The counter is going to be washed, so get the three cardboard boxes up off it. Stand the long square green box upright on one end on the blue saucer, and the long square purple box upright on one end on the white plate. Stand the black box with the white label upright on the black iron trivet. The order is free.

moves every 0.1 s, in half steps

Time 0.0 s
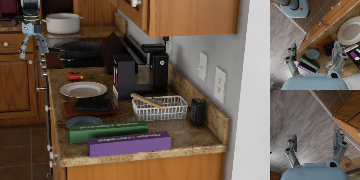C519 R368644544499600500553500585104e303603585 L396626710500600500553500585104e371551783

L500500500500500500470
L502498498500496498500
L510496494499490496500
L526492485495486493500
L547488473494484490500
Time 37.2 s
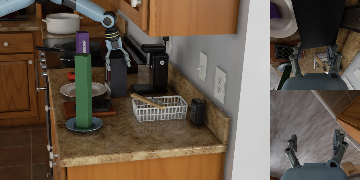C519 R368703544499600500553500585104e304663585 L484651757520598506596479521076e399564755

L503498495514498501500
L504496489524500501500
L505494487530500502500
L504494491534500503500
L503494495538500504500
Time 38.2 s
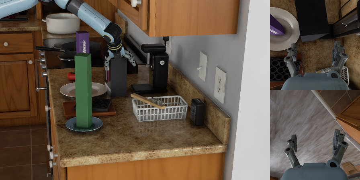C519 R368703544499600500553500585104e304663585 L486649754514579559597476508104e409563730

L500496502530500502500
L500496502522500501500
L498498502516500501500
hold
L498500500504500501500
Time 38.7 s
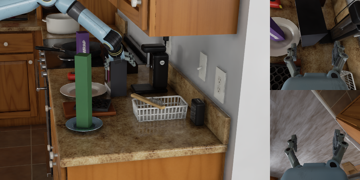C519 R368703544499600500553500585104e304663585 L486648755513569571597477505104e412566723

L500498500
hold
hold
R498502502
R498510502e500512500 Le497502503
R500518500e500520500 Le496506507
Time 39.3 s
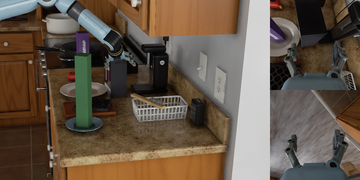C519 R368704544499600500553500585104e303664585 L486648755513569571597477504104e412566722

R500524500e500528500 L498498500e494508509
R500528500e500532500 L500496500e494510509
R498534502e500538500 L500496502e492514509
R498538500e500540500 Le492516510
R500540500e500542500 Le492516510
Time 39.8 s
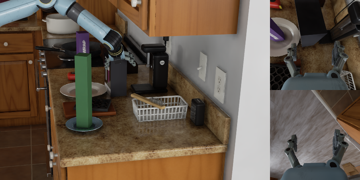C519 R368713544499600500553500585104e303673585 L486648755513569571597477504104e410569725

R500540500e500544500 Le492518510
R500540500e502544500 Le492520509
R500540500e500544498 Le492520509
R500536500e502542498 Le492520507
R498532500e500538500 L498500500e492518507
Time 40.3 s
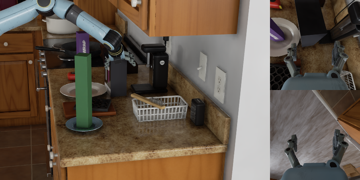C519 R368723544499600500553500585104e304684585 L486648755513569571597477504104e408574727

R498526500e500530500 Le495516505
R500520500e500522500 Le497512503
R500514500e502516500
L500500500
hold
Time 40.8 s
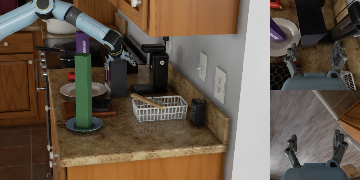C519 R368728544499600500553500585104e304690585 L486648755513569571597477504104e407577728

hold
hold
L497502514499496504500
L494502529500494510500
L490502545499490514500
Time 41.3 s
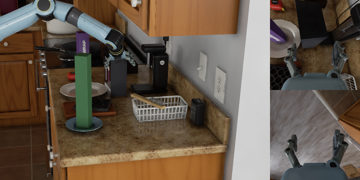C519 R368728544499600500553500585104e304690585 L486649759508569571598481507104e407579729

L488500557498488518500
L485500562497486522500
L485500562497486522500
L485500558499488516500
L487500552500492510500
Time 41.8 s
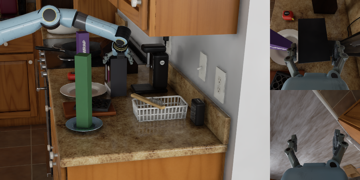C519 R368728544499600500553500585104e304690585 L482649774488571569598498519104e411589730

L489498541
L492500529
L497498516
hold
hold
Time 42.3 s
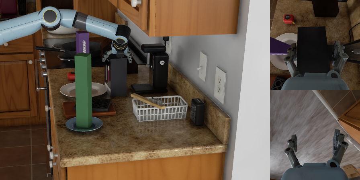C519 R368728544499600500553500585104e304690585 L481649780487571570598499520104e411591733

L498500500500500500464
hold
hold
hold
hold
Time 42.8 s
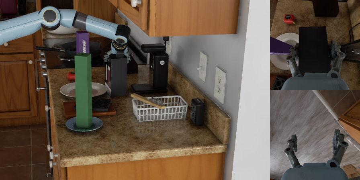C519 R368728544499600500553500585104e304690585 L480649779486571569598499520088e411590733

hold
hold
hold
L505488497
L506476493
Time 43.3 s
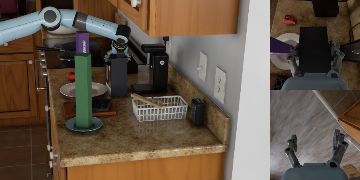C519 R368728544499600500553500585104e304690585 L481648779486571569598499520086e411591733

L506462489
L503460486
L502472490
R500500500
hold
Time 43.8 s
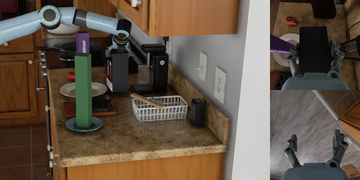C519 R368728544499600500553500585104e304690585 L482642777487571569598499520086e411589731

hold
L498496500500506500500
L500494500500512500500
L501492496500520500500
L500492492500526500500
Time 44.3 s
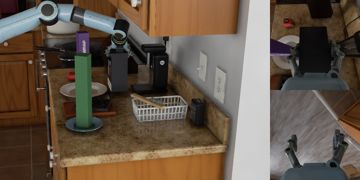C519 R369728544499600500553500585104e304690585 L482641777494570571600499509086e409585734

L501490486498532500500
L500486482498536500500
L501482476498538500500
L498482469500536500500
L496480462500536502500
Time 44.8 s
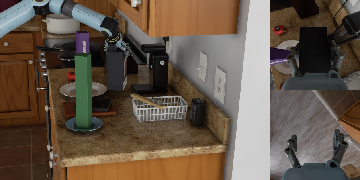C519 R368728544499600500553500585104e304690585 L483638771517570569597499477086e399575746

L491478455500538502500
L485472446500538500500
L477468436500536500500
L470466428500534500500
L467468423500534502500
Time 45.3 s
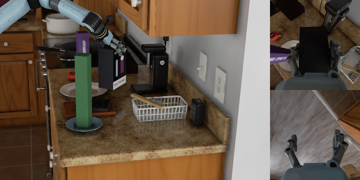C519 R368728544499600500553500585104e304690585 L478631754539570560584499446085e389570756

L464470421500534502500
L462470422500534502500
L461474426500534500500
L462478428500536500500
L465482433500536502500
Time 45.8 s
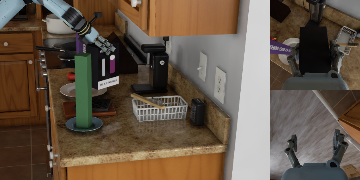C519 R368728544499600500553500585104e304690585 L469625734556570544562500422085e380565761

L465484435500536502500
L466488438500536502500
L468496442500534500500
L472510451500530502500
L478524460500524502500
